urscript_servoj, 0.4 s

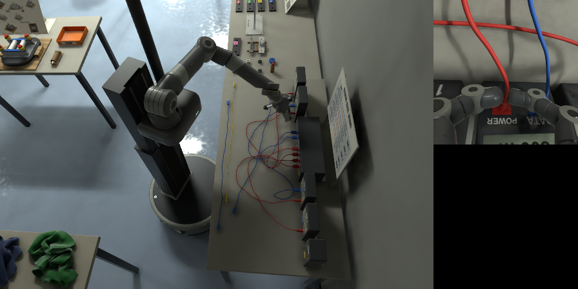R joints -94 92 -62 93 -50 -47 62, 522 500 44, 39 26 -88, -44 89 7, 3, tips 0 -15 157, 30 112 167, 0 11 159, -30 109 169. Torso joints 920. Base. Camera 731 -588 1507, -30 42 -86, 89 45 -8
servoj([-1.6446, 1.6055, -1.0839, 1.6192, -0.8756, -0.8283, 1.0812])
rq_move(251)
set_thumb([0.000, -0.015, 0.157])
set_index([0.030, 0.112, 0.167])
set_middle([0.000, 0.011, 0.159])
set_ring([-0.030, 0.109, 0.169])
set_torso([0.920])
set_base([0.000, 0.000, 0.0000])

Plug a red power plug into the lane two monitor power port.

servoj([-1.7183, 1.5446, -1.1154, 1.7435, -0.8424, -0.8978, 1.0208])
rq_move(217)
set_thumb([0.000, -0.024, 0.158])
set_index([0.030, 0.125, 0.157])
set_middle([0.000, 0.022, 0.160])
set_ring([-0.030, 0.124, 0.157])
set_torso([0.921])
set_base([0.000, 0.000, 0.0001])
